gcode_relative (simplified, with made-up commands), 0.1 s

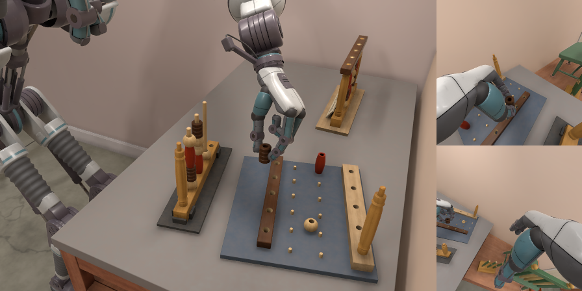R 643 -392 512, 0 0 -100, 100 0 0, 119, tips 21 -14 152, 30 130 154, 6 130 155. L 796 -44 162, -11 -37 -92, -95 30 -1, 8, tips 21 -38 153, 23 -79 154, 9 -54 82. Base. Camera 1012 -674 627, -38 73 -57, 89 46 0

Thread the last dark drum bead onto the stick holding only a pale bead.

T2 G91 G1 X-17.9 Y10.6 Z10.8 A-0.1 B0.1 C3.8 S0.0
